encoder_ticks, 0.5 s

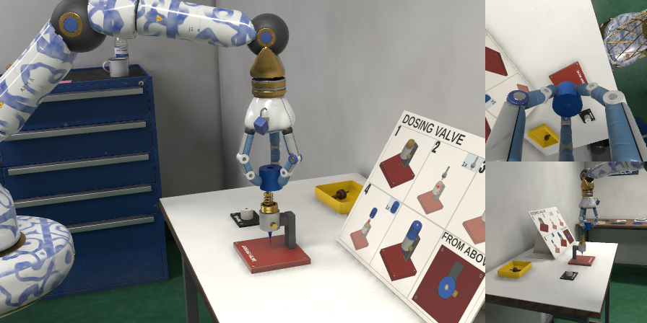R joints 22 38 -5 64 4 78 -144, 571 -234 1007, 0 0 -100, -46 89 0, 35, tips 0 -23 146, 23 14 146, -22 13 146. Torso joints 487. Camera 144 -1215 1351, 34 90 -28, 93 -36 -4
2294,2484,1987,2771,2088,2936,412,35,0,-23,146,23,14,146,-22,13,146,487

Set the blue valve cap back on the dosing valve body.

2273,2485,2079,2794,2032,2915,132,20,0,2,133,-9,-5,126,10,-6,125,487
